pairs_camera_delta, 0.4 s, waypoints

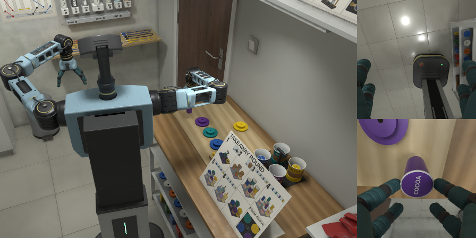R 57 -104 1913, -10 65 75, -90 26 -35, 39, tips 19 -26 131, 19 29 131, -19 26 130, -19 -26 131. L -559 -195 1680, -2 80 61, 97 -12 19, 112, tips 19 66 131, 19 -66 131, -19 -66 131, -19 66 131. Base. Camera 1207, 2 -79 -61

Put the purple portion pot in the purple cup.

R: position x=+118 y=+55 z=-99 rotation rx=-1.0 ry=+8.3 rz=+7.2 grip=-3 thumb thumb_x=+0 thumb_y=+2 thumb_z=+0 index index_x=+0 index_y=-2 index_z=+0 middle middle_x=+0 middle_y=+0 middle_z=+1 ring ring_x=+0 ring_y=+1 ring_z=-1 | L: position x=+0 y=+0 z=+0 rotation rx=+0.1 ry=+0.0 rz=+0.0 | base forward=+0 left=+0 turn_left=+0.0
